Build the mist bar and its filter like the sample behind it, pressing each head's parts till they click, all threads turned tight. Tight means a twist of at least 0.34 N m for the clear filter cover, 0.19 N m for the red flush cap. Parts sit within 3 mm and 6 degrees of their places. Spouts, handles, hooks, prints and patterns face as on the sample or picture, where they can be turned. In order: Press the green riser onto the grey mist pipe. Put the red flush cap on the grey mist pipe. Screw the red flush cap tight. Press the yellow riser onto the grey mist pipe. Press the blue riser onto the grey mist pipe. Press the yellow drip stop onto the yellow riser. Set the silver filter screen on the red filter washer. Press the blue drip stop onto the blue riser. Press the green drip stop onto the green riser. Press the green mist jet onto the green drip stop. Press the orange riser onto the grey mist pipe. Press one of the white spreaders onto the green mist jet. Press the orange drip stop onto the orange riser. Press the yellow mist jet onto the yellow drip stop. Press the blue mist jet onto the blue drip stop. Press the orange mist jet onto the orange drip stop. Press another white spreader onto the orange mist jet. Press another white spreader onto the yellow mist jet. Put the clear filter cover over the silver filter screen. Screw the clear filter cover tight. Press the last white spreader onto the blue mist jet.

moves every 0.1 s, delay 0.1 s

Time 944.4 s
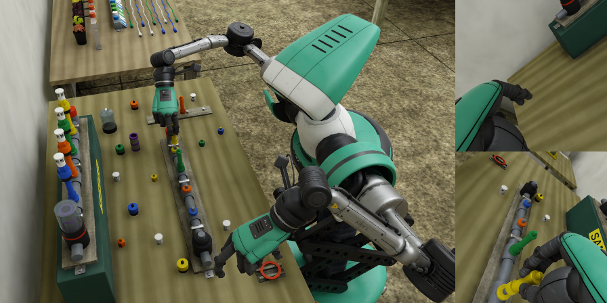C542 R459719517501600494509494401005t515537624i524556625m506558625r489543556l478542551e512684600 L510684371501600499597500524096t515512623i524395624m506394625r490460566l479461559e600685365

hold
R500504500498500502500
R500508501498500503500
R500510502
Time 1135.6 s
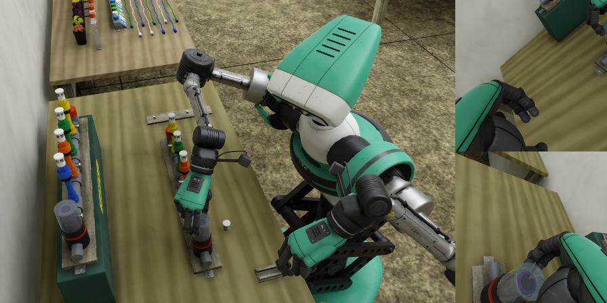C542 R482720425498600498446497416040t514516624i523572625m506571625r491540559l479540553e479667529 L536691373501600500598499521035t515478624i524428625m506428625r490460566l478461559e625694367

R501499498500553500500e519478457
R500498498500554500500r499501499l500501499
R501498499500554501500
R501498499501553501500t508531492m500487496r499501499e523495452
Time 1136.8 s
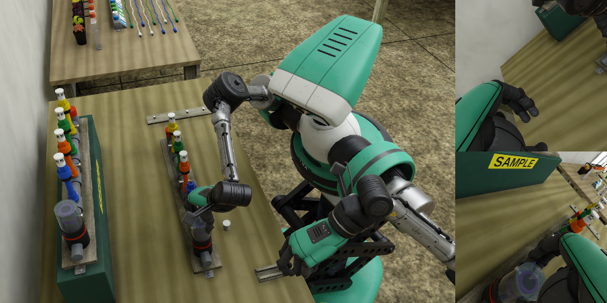C542 R482720425497600504440495580040t513517624i523573625m506572626r490543555l478542551e499665487 L537691373501600500598499521035t515478624i524428625m506428625r490460566l478461559e625695367

Rt507526494i499487497m500488495
Rt503511498i500495499m500495498
R499498498500499499500t500499500i500501500m500501500
R499498498500495499500t500499500i500501500
R500499499501478499500t501498500i500502500m500501500e486502514
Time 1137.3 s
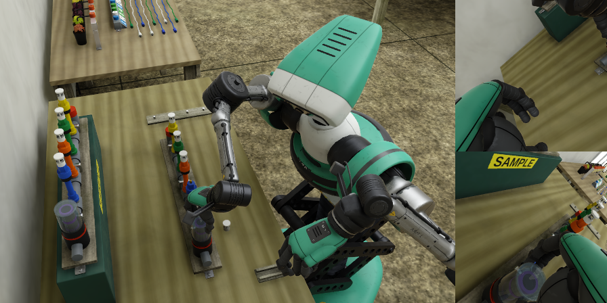C542 R482720425497600503439495579042t512516624i523573625m506573626r490543555l478542551e499665487 L537691373501600500598499521035t515478624i524428625m506428625r490460566l478461559e625695367

R500499499501460499500t501498500i500502500m500502500e474505526
R500499499500450499500t501496500i500504500m500504500e477492536
R500499500500448500500t501496500i500506500m500509499r500499502l500499501
R501499501500447500500t502498500m500507499r500498506l501498505
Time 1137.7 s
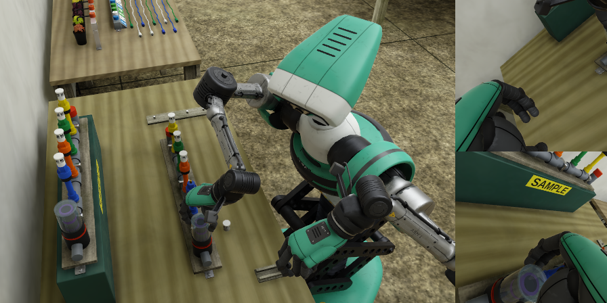C542 R481720424497600502409496542048t513513624i523576625m506576626r490543555l478542551e492664496 L536691373501600500598499521035t515478624i524428625m506428625r490460566l478461559e625695367

R501499500500447500500m500503499r500498505l500498504
R500499500500448500500t501501500r500498507l501498506
R500500500500448499500e480512546
R500500501500448499500r500499505l501499504
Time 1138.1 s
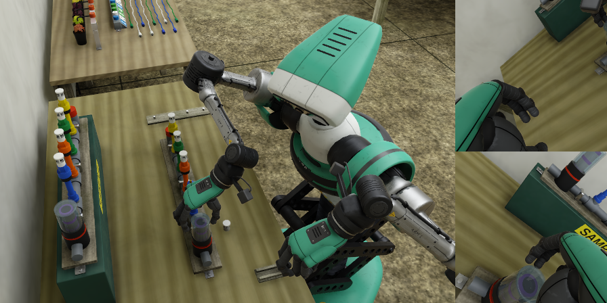C542 R482719424496600500406496468055t514511624i523581625m506582625r490541561l478540555e483664514 L537691373501600500598499521035t515478624i524428625m506428625r490460566l478461559e625695367

R500499501500448499500r500500502
R500500500500448499500e487526531
R499501500500448499500r500500501
R499501500499449499500
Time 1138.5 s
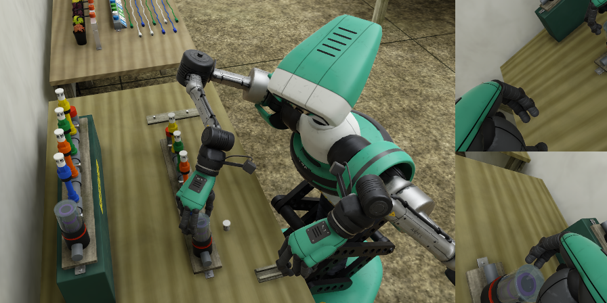C542 R482719424498600498462497407055t515512624i523581625m506582625r490540565l479539559e476675532 L537691373501600500598499521035t515478624i524428625m506428625r490460566l478461559e625695367

R500500500499450499500
R500500500500449499500
R500501500500448499500e497525473
R501501500500447499500
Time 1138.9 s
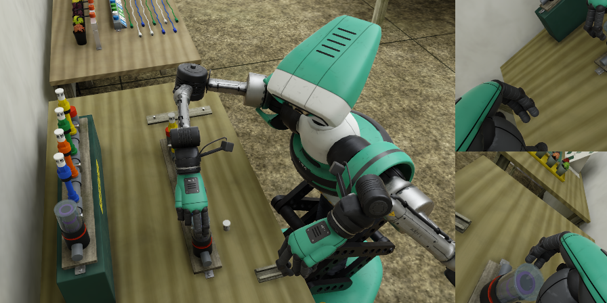C542 R482719424500600497525498403055t515512624i523581625m506582625r490540566l479539559e473685531 L537691373501600500598499521035t515478624i524428625m506428625r490460566l478461559e625695367

R501500500500447499500
R502501500500447500500e511506449
R501501500500447500500e518495446
R501500501501447500500
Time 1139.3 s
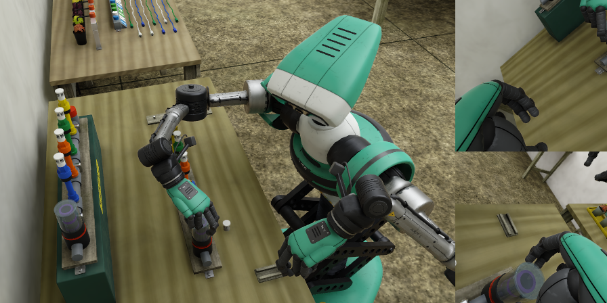C542 R482720424503600498585496447054t515512624i523581625m506582625r490540566l479539559e475691514 L536691373501600500598499521035t515478624i524428625m506428625r490460566l478461559e625695367

R501500501501450501500
R502500500501466501500
R501499500501486501500
hold
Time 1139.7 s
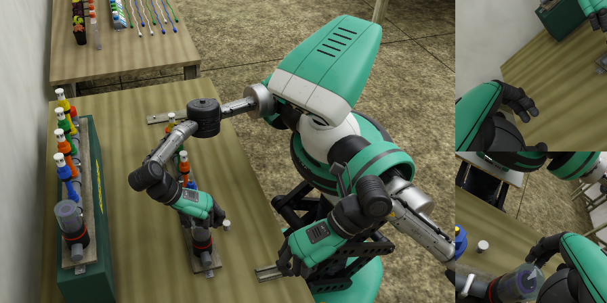C542 R483720424504600500599496510054t515512624i523581625m506582625r490540566l479539559e485689493 L537691373501600500598499521035t515478624i524428625m506428625r490460566l478461559e625695367

hold
hold
R501500500500500500500
Rt500505500i500495500m501496500
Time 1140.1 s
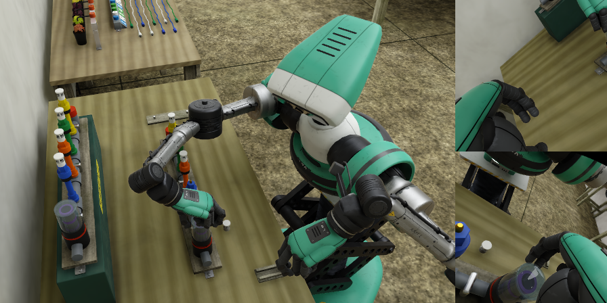C542 R482720425504600501599496512054t515512624i523581625m506582625r490540566l479539559e485688492 L536691373501600500598499521035t515478624i524428625m506428625r490460566l478461559e625695367

hold
R499500500500501500500t500505500m500496500
R500501500t500499500i500495500m500496500
R500501500500502500500i500495500m500496500
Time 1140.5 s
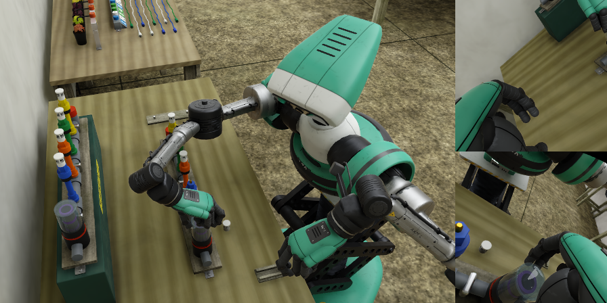C542 R482720425504600501599496512047t514515624i523577625m507578625r490540566l479539559e485689492 L537691373501600500598499521035t515478624i524428625m506428625r490460566l478461559e625695367

Ri500495500m500496500
R500500500500511501500i501500500m500496500e491499511
R499500500500530501500m500496500
R498500500500546500500m500499500e473504552
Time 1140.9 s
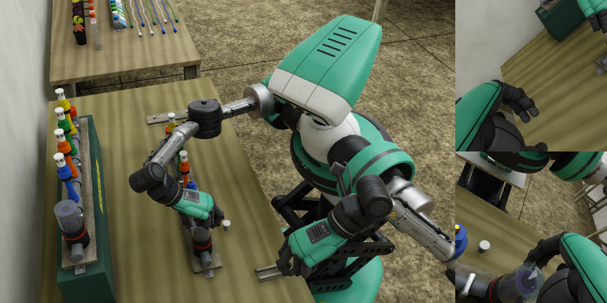C542 R483720424503600501600497505045t514514624i524574626m506573625r490540566l479539559e484689494 L537691373501600500598499521035t515478624i524428625m506428625r490460566l478461559e625695367

R498499501499552499500t501511499i499494499m500496499r500500499
R499498501499553500500t502522497i498488498m499491498r500500497l500500498e482496558
R499499500499553500500t503530493i498483496m499486495l501500497
R499499500499553500500r500500497
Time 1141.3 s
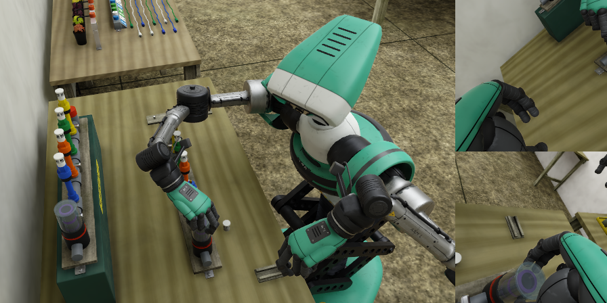C542 R482720424502600499580498440042t515517624i524574625m506573625r490540565l479539559e474689516 L537691373501600500598499521035t515478624i524428625m506428625r490460566l478461559e625695367

R499499500499553499500t502529493i498483496m500485495r500500497l501501497e499478539
R500498500499552500500m500486496r500500497
R500498500499550500500r500500497l500500498
R501498499499549500500r500500497l500500498
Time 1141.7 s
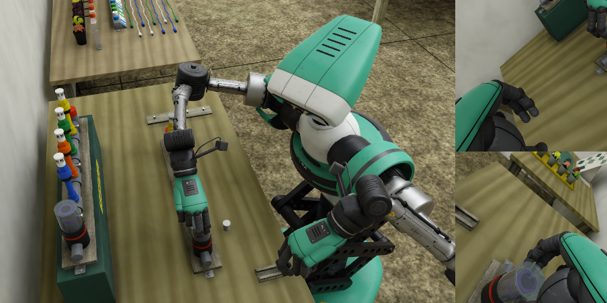C542 R482721424500600498517498401040t515517624i524573625m506572625r490540562l479540555e474681532 L537691373501600500598499521035t515478624i524428625m506428625r490460566l478461559e625695367

R501498499499549500500e513464494
R500499499499550500500t504530492r500501497l500501498
R500499499500551500500
R500499499500553500500e518475462
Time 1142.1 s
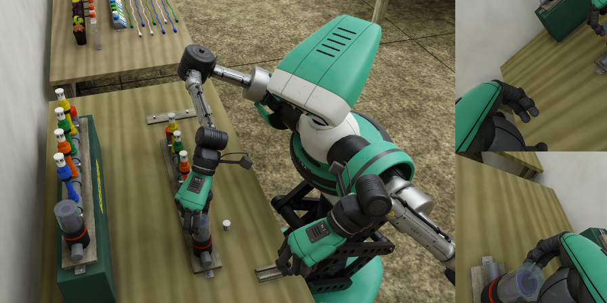C542 R482721425498600498449497414040t513517624i524572625m506571625r490540559l479540553e479667531 L536691373501600500598499521035t515478624i524428625m506428625r490460566l478461559e625695367

R500499498500553500500r499501499l500501499
R501498499500553501500e523484452
R501498499500553501500
R501499499500554500500t507531492r500501499l500501499e524497451
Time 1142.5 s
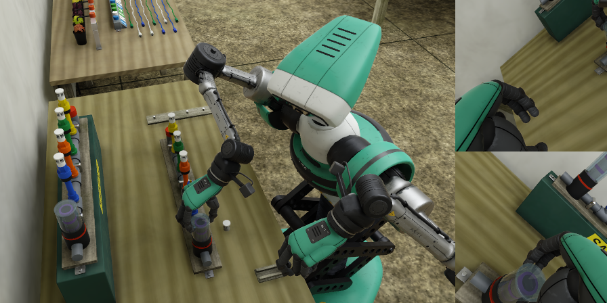C542 R481720425497600499404497471040t512516624i524571625m506571625r490541557l478541552e486659514 L537691373501600500598499521035t515478624i524428625m506428625r490460566l478461559e625695367

R501499499500554500500
R501499498501553500500e511527455
R501499499501553500500e511530458
R500500499501549499500e523511465
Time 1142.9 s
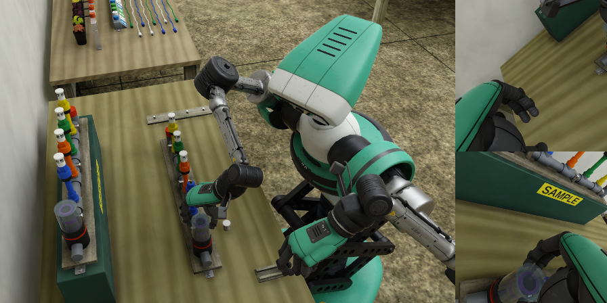C542 R482720425496600502416496553040t511516624i524571625m506572626r490542556l478542551e494665492 L537691373501600500598499521035t515478624i524428625m506428625r490460566l478461559e625695367

R501499499501530500500t509531492r500501500
R501498498500511500500
R499499499500502499500
hold
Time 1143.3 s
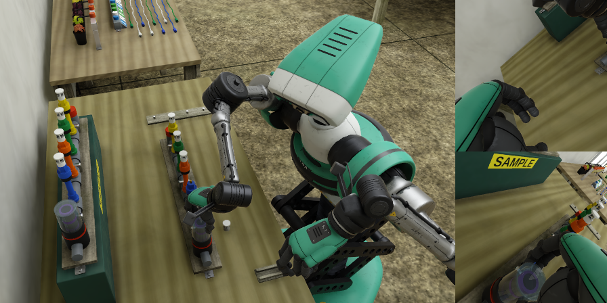C542 R482720425497600504440495580040t512517624i524572626m506572626r490543556l478542551e499665487 L537691373501600500598499521035t515478624i524428625m506428625r490460566l478461559e625695367

Rt507522496i499489498m500490497
R500499498t502506499i500497499m500497499
R500498498500499499500t500499500i500501500m500501500
Rt500499500i500501500m500501500
R500499499500494499500t501498500i500502500m500501500
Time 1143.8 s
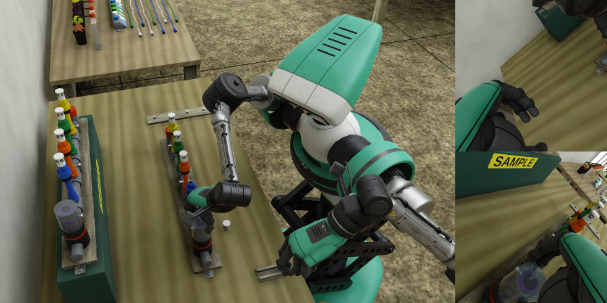C542 R482720425497600504440495580043t511516624i524573626m506573626r490543556l478542551e499665487 L537691373501600500598499521035t515478624i524428625m506428625r490460566l478461559e625695367

R501500499501476499500t501498500i500502500m500502500e486502513
R501500500501458499500t502495500i500507500m500506500r500499502l500499501e474504527
R500499500500449499500t502496500i500507500m501508499r500497503l500498504e478490536
R500498500500448500500t502498500i500505500r500498506l501497504
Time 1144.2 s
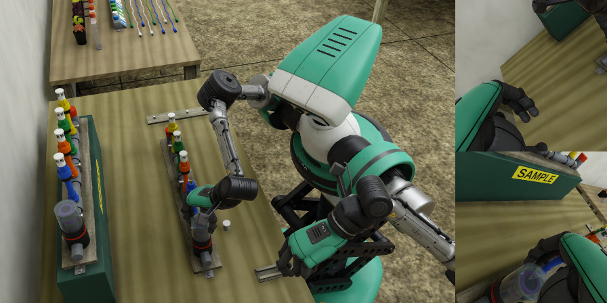C542 R482720425497600503418495556049t512513624i524576626m506577626r490543556l478542551e494665492 L537691373501600500598499521035t515478624i524428625m506428625r490460566l478461559e625695367

R501498500500448500500t502501500m501502499r500500504l501499505
R501500500500448500500r500500503
R500500500500448500500m500499500r500500502l500500502
R500500501500448499500r500500502l500500502
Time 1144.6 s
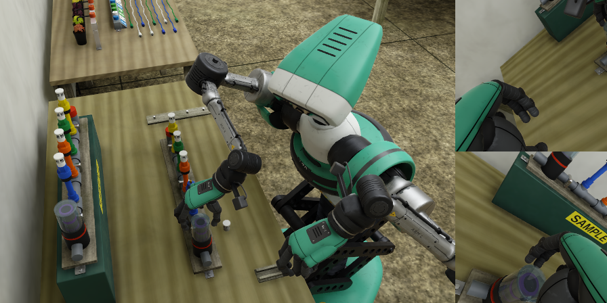C542 R482720424496600500403496475055t514512624i524581626m507582625r490541562l479540556e483664515 L537691373501600500598499521035t515478624i524428625m506428625r490460566l478461559e625695367

R500500501500448499500r500500502e481519546
R500500501499448499500r500500502l500500502
R500500500500449499500r500500502
R499500500500450499500e489528521
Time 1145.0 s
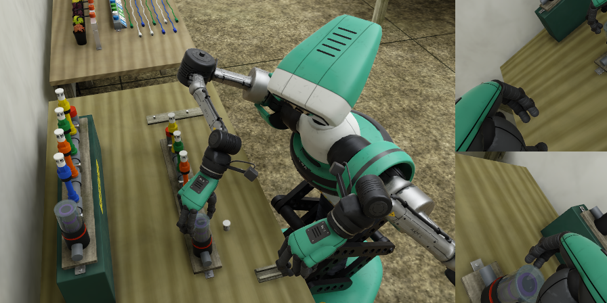C542 R482720424497600498439497421055t515512624i524581626m507582625r490541564l478539558e478670528 L537691373501600500598499521035t515478624i524428625m506428625r490460566l478461559e625695367

R499500500500450499500r500500501l501500501
R499501500500450499500
R499500500500450498500e494530486
R501500500500448498500
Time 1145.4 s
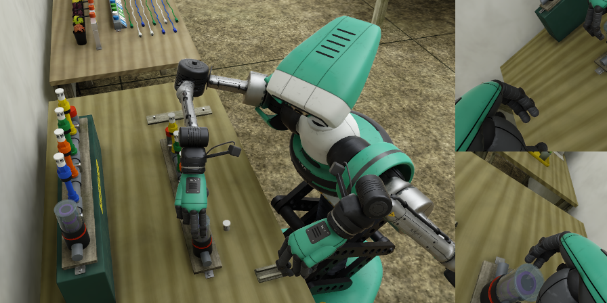C542 R482720424499600497507497400055t515512624i524581626m507582625r490541566l479539560e474682533 L536691373501600500598499521035t515478624i524428625m506428625r490460566l478461559e625695367

R501500500500447499500e501521463
R501501500500447500500
R501501500499447500500e511505450
R502501500500447500500e518495446
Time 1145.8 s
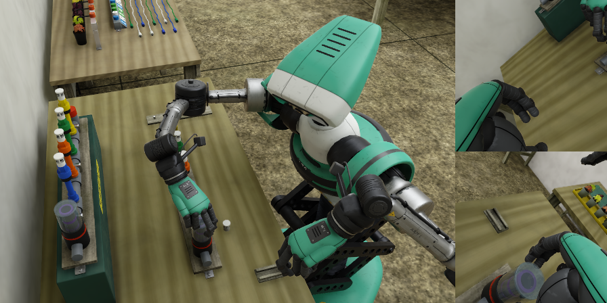C542 R482720424503600498579497439055t515512624i524581626m507582625r490541566l479539560e475691514 L536691373501600500598499521035t515478624i524428625m506428625r490460566l478461559e625695367

R502500500500447500500
R501500501501449500500
R501500501501466500500
R501500501501486501500
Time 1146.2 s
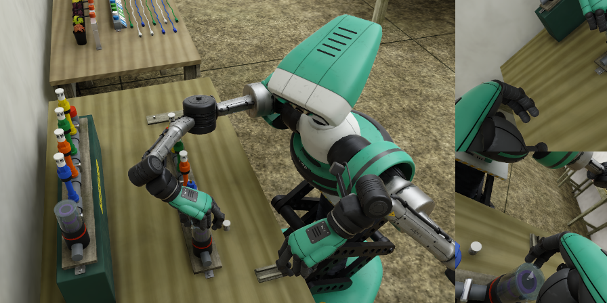C542 R482720424505600499600495500055t515512624i524581626m507582625r490541566l479539560e482690496 L537691373501600500598499521035t515478624i524428625m506428625r490460566l478461559e625695367

hold
hold
hold
hold
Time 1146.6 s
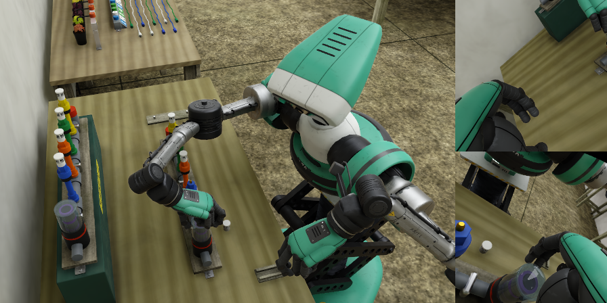C542 R483720425504600501599496512055t515512624i524581626m507582625r490541566l479539560e485689492 L536691373501600500598499521035t515478624i524428625m506428625r490460566l478461559e625695367

R500500499t500505500i500495499m500495500
R500500500500501500500
R500500500t500505500i500495500m500495500
R500500500500502500500t500499500i500496500m500495500
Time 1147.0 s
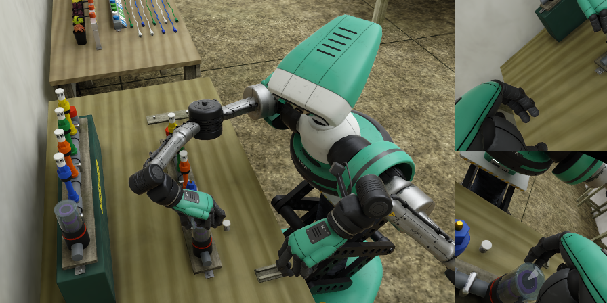C542 R483720424504600501599496512048t515515624i524578625m506578625r490541566l479539560e485689492 L537691373501600500598499521035t515478624i524428625m506428625r490460566l478461559e625695367

Ri500496500m500495500
R500500500500505500500i500495500m500495500
R499500500500522501500i500501500m500495500e484500525
R498500500500540501500t501507500i499498500m500498500
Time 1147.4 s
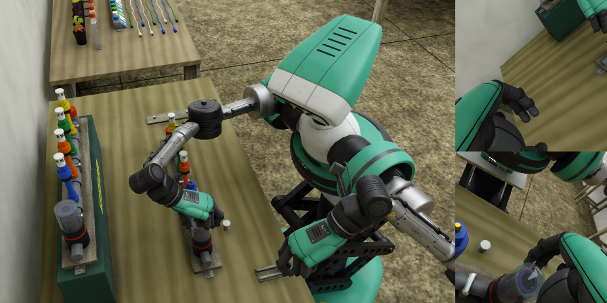C542 R483720424504600501600496508045t514514624i524574625m507573625r490541566l479539560e484689493 L537691373501600500598499521035t515478624i524428625m506428625r490460566l478461559e625695367

R498500501500550500500t502518498i499493499m500494498r500500498l500500498e473503557
R498500501499553499500t502528494i498487497m499489495r500500497
R499499500499554499500t502528493i498486497m499487495l501500497e485495557
R500499500499554500500t502528493i498483496m499485495r500500497
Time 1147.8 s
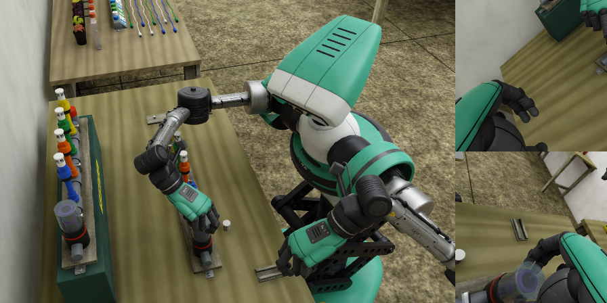C542 R482721424503600499579497439041t515518624i524574625m506572625r490541564l479539558e474689519 L536691373501600500598499521035t515478624i524428625m506428625r490460566l478461559e625695367

R500498500499553500500r500500497l501501498
R500498500499552500500t502528493l500500498e503471533
R500498499499550500500i498485497r500500497l500500498
R500498499499549500500
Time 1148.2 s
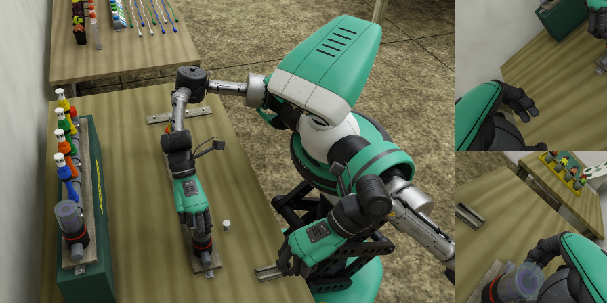C542 R482721424500600497524497403040t515517624i524573625m506571625r490541561l479540556e474682531 L537691373501600500598499521035t515478624i524428625m506428625r490460566l478461559e625695367

R500498499499549499500t502530492m500487496r500501497l500501498
R500499499499550500500
R500499499500551500500e515469475
R500499499500552500500t504530492r499501498l500501498
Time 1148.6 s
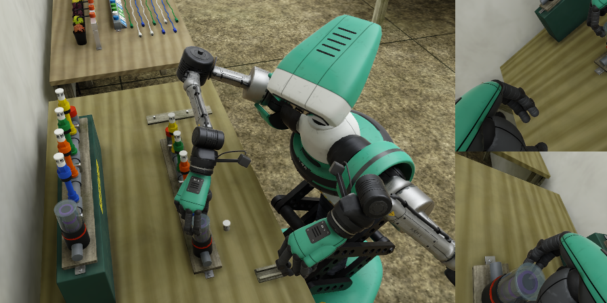C542 R482721425498600497456497410040t513517624i524572625m506571625r490541558l479540553e478669532 L536691373501600500598499521035t515478624i524428625m506428625r490460566l478461559e625695367

R500499498500553501500e520476457
R500499498500554501500
R500499499500554500500e524488450
R500499499501553500500
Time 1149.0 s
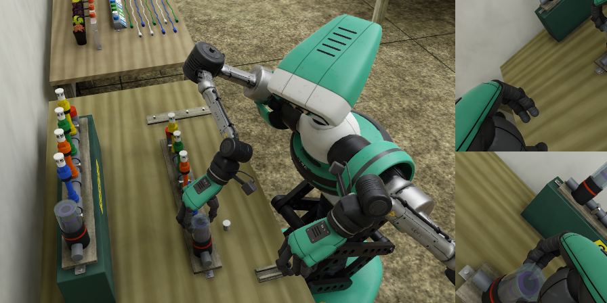C542 R482721425496600499407496465040t512516624i524572625m506571625r490542556l478541551e485659516 L537691373501600500598499521035t515478624i524428625m506428625r490460566l478461559e625695367

R500499499501553500500
R501499499501553500500t507531493r500501499e515519454
R501499499501553500500e511529457
R501500499501553499500t509531492e521517460
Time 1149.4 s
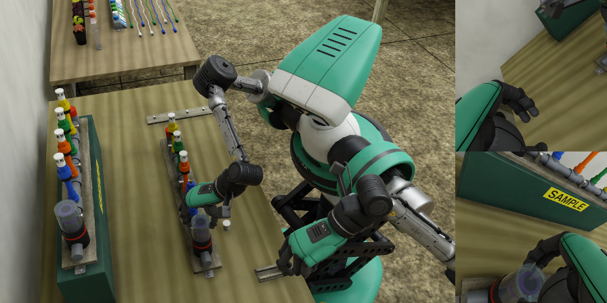C542 R481721425496600502412496547040t511517624i524572625m506571625r490542556l478541551e493664493 L537691373501600499598499521035t515478624i524428625m506428625r490460566l478461559e625695367

R501499499501539499500e524502472
R501499499501518500500
R500499499
hold
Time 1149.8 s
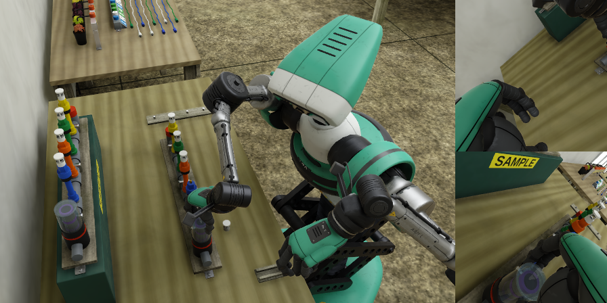C542 R482721425497600504440495580040t512517624i524572626m506572626r490543556l478541551e499665486 L537691373501600500598499521035t515478624i524428625m506428625r490460566l478461559e625695367

Rt507527494i498487497m500487496
Rt503512498i499494499m500494498
Rt500499500i500501500m500501500
R500498498500499499500t500499500
R500498499500498499500t501499500i500502500m500502500
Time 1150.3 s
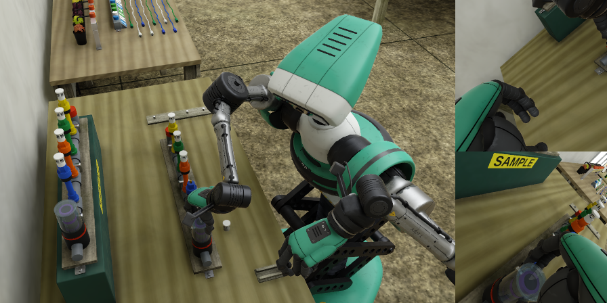C542 R482721425497600504440495580043t511515624i523574626m505573626r490543556l478541551e499665486 L537691373501600500598499521035t515478624i524428625m506428625r490460566l478461559e625695367

R501499499501483499500t501499500i500502500m500502500e489503509
R501500500501463499500t501497500i500504500m500503500e475506523
R501500500500449499500t502495500i500507500m501508499r500499504l500499502e475493536
R500499500499446500500t502497500r500499503l500498505e481483542
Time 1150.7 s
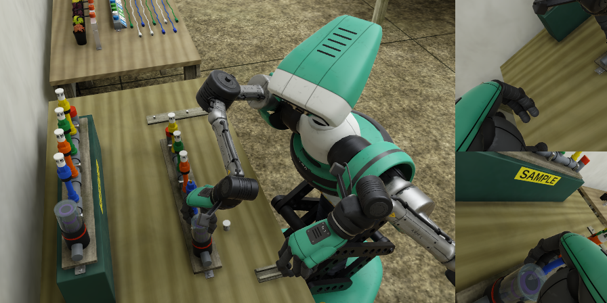C542 R481721425497600503416495554048t512513624i524577626m505576626r490543556l478541551e494666491 L537691373501600500598499521035t515478624i524428625m506428625r490460566l478461559e625695367

R501499501500445500500t502499500m501504499r500498507l500499504
R501500500500445500500r500499504
R500499500500446500500t501501500m500499500l501500502
R500500500500446500500r500500502
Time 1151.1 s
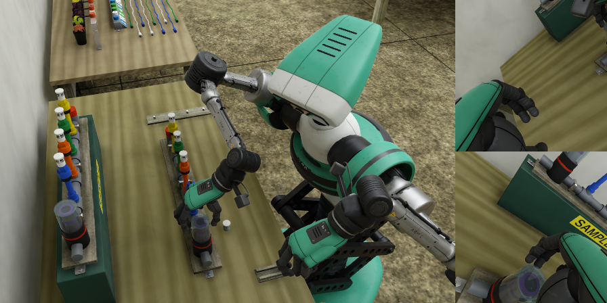C542 R482720424496600500403496477056t514511624i524582626m506582625r490541562l478540556e486662509 L537691373501600500598499521035t515478624i524428625m506428625r490460566l478461559e625695367

R500500501500446499500r500500502
R500500501500446499500r500500502l500500502e483524543
R500500500500447499500r500500502
R500500500500449499500r500500502l500500502
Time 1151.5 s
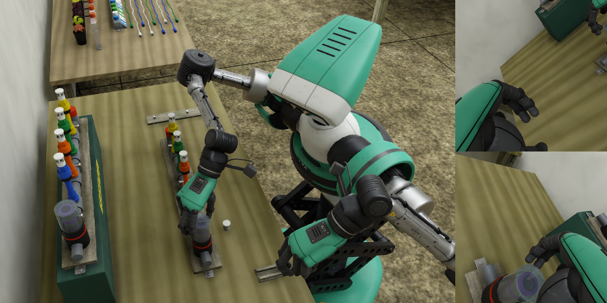C542 R482720424497600498455497411055t515512624i524582626m506581625r490541564l478540558e476672531 L537691373501600500598499521035t515478624i524428625m506428625r490460566l478461559e625694367

R499501500500450499500
R499500500499450499500
R500501500500450498500l501499501e493538485
R501501500500448498500
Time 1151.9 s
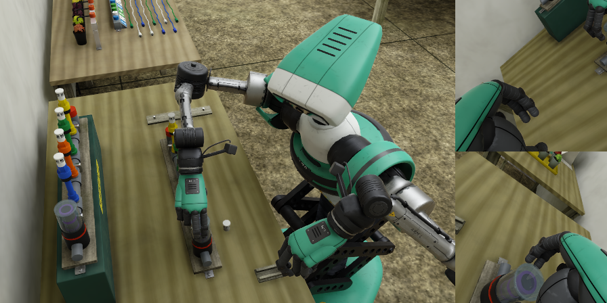C542 R482720424499600497516497401055t515512624i524582626m506581625r490541566l478540559e474682533 L537691373501600500598499521035t515478624i524428625m506428625r490460566l478461559e625695367

R501501500500446499500
R501500500500445500500
R502501500500452500500e510504455
R502500500500473499500
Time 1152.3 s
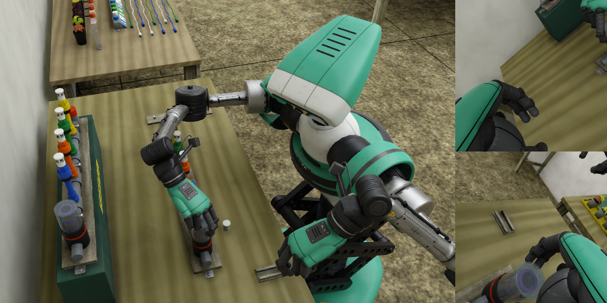C542 R482721424503600498580496440055t515512624i524582626m506581625r490541566l479539560e474693518 L536691373501600500598499521035t515478624i524428625m506428625r490460566l478461559e625695367

R501499500500491500500
hold
R500500501
hold
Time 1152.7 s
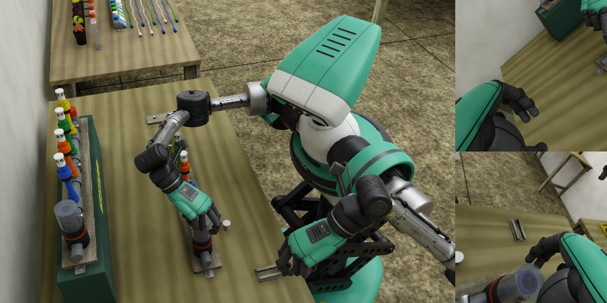C542 R483720424504600498588496453055t515512624i524582626m506581625r490541566l479539560e475693511 L537691373501600500598499521035t515478624i524428625m506428625r490460566l478461559e625695367

hold
R499501500
hold
hold
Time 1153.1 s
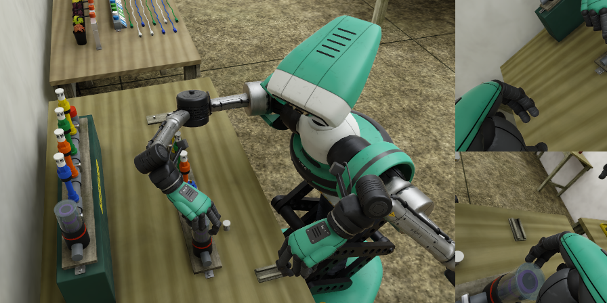C542 R482721424504600498588496453055t515512624i524582626m506581625r490541566l479539560e475693511 L537691373501600500598499521035t515478624i524428625m506428625r490460566l478461559e625695367

hold
Rt500505500i500496499m500496500
R501500500500501500500i500495499m500495500
Rt500505500i500495500
R500500500500501500500t500499500i500496500m500495500
R500500500500501500500i500496500m500496500
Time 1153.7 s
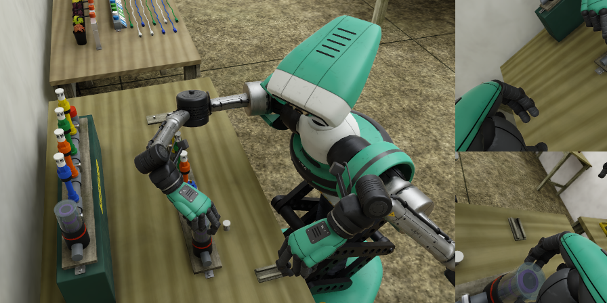C542 R482721424504600498588496452047t514515624i524577625m506577625r490541566l479539560e475693512 L536691373501600500598499521035t515478624i524428625m506428625r490460566l478461559e625695367

R500500500500505500500i500495500m500496500
R500499500500520500500m500496500
R500499500500536500500i500501500m500499500e492496536
R499499501500545500500t501512499i499497499m500496499r500500499l500500499
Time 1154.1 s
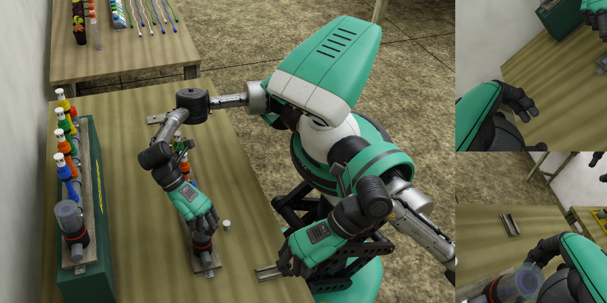C542 R483721424503600498577496436045t514513624i524573625m506572625r490541566l479539560e474694515 L537691373501600500598499521035t515478624i524428625m506428625r490460566l478461559e625695367

R499499501500547500500t502523496i499491498m500492497r500500497l500500497
R500499500499548500500t503530493i499486497m500487495l501500497e499481532
R501499499499547500500t506527494r500500497
R501499499499547500500t508529493i498485497m499485495r500500497l501501497
